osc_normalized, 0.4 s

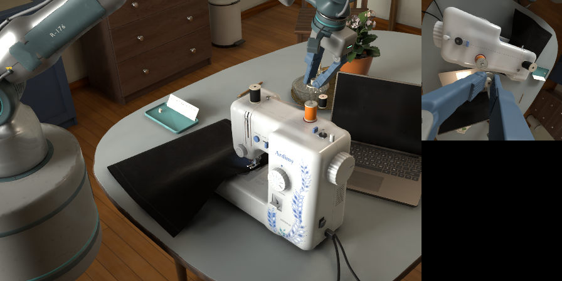R 568 -420 1127, 3 27 -96, 10 96 27, 12. Base. Camera -312 -979 1683, 58 59 -57, 68 -73 -7

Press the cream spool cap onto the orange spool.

[-0.013, -0.054, -0.005, 0.000, 0.000, 0.000, 0.81, 0.000, 0.000, 0.000]
